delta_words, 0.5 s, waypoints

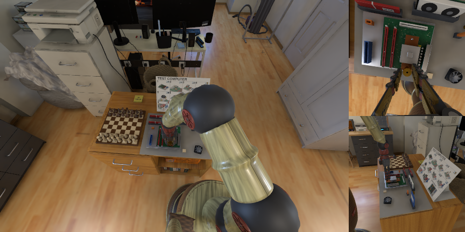R -27 874 360, 0 100 0, 99 0 15, 31. Camera 964, 0 84 55, 100 0 0

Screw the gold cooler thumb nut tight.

R right 1 cw 63 close 16
